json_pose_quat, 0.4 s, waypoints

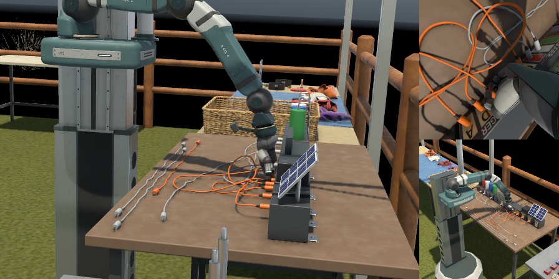R 229 615 28, 64 25 -72, -76 10 -64, 0, tips 18 38 104, 19 58 108, 6 45 62. Base. Camera 1893 642 498, -97 -12 -21, -13 99 4
{"arm": {"position": [0.229, 0.615, 0.028], "rotation": [0.340, -0.653, 0.660, -0.148], "gripper": 0.000, "thumb": [0.018, 0.038, 0.104], "index": [0.019, 0.058, 0.108], "middle": [0.006, 0.045, 0.062]}, "base": [0.000, 0.000, 0.000]}

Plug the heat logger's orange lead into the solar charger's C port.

{"arm": {"position": [0.227, 0.613, 0.030], "rotation": [0.345, -0.649, 0.662, -0.146], "gripper": 0.004, "thumb": [0.018, 0.034, 0.105], "index": [0.019, 0.061, 0.108]}}
